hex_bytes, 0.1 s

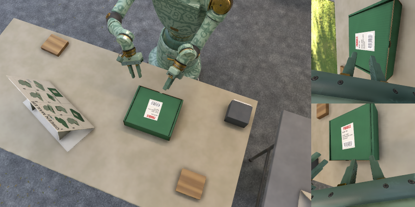R -85 1221 711, 24 79 -56, -92 38 14, 30. L 76 1224 643, -45 67 -59, 40 74 54, 31. Base. Camera 2140, 1 91 41, 100 -1 0

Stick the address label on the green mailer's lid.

7D38187B1800800800B9B7C98117B2800800800B8F800800800
